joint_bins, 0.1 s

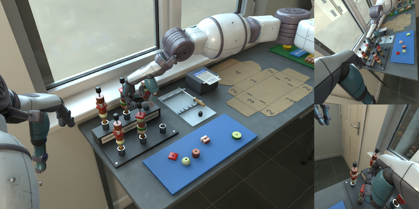R joints 112 37 -85 103 73 -52 48, 747 57 986, -15 30 -94, 88 47 0, 3, tips 24 41 132, 28 72 135, 9 56 78. L joints 95 67 -43 99 102 -83 -27, 692 384 1118, 0 0 -100, -54 84 0, 119, tips 22 14 152, 30 -130 154, 6 -130 154. Torso joints 415. Base. Camera 207 548 1576, 53 -57 -62, -75 -66 -3

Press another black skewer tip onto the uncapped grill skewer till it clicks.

127 128 128 128 127 128 128 0 128 128 128 128 128 128 128 128 128 128 128 128 128 128 128 128 255 128 128 128 128 128 128 128 128 128 128 128 128 128
